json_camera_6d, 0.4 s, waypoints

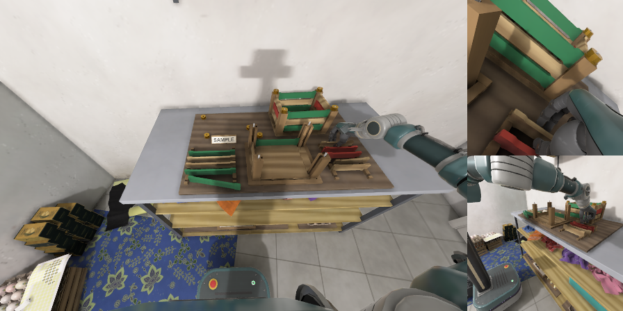R 451 -58 698, 3 59 81, -3 -80 59, 15, tips 15 32 124, 23 62 125, 6 62 125, -10 40 66, -22 39 59. Base. Camera 1358, -2 -63 -77
{"arm": {"position": [0.451, -0.058, 0.698], "rotation": [-0.999, 0.041, 0.002, -0.031, -0.805, 0.593], "gripper": 0.015, "thumb": [0.015, 0.032, 0.124], "index": [0.023, 0.062, 0.125], "middle": [0.006, 0.062, 0.125], "ring": [-0.010, 0.040, 0.066], "little": [-0.022, 0.039, 0.059]}, "base": [0.000, 0.000, 0.000]}

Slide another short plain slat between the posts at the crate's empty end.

{"arm": {"position": [0.452, -0.056, 0.699], "rotation": [-0.999, 0.041, 0.004, -0.031, -0.805, 0.593], "gripper": 0.015, "thumb": [0.015, 0.032, 0.124], "index": [0.023, 0.062, 0.125], "middle": [0.006, 0.062, 0.125], "ring": [-0.010, 0.040, 0.066], "little": [-0.021, 0.039, 0.059]}, "base": [0.000, 0.000, 0.000]}
